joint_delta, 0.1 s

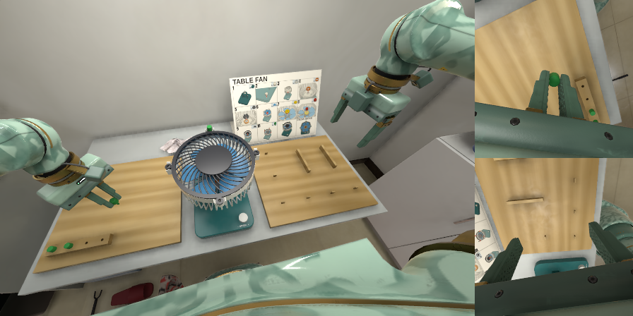R joints 120 79 -103 118 139 -119 -17, 386 -382 1072, 0 0 -100, -99 -11 0, 92. L joints 79 67 -77 124 123 -106 -37, 375 270 969, -8 -11 -99, -80 60 0, 14. Torso joints 338. Base. Camera 139 -16 1366, 59 -13 -79, -22 -98 0

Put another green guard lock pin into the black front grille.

R500501500500500501499500 L572398489478568445598496 B500500500
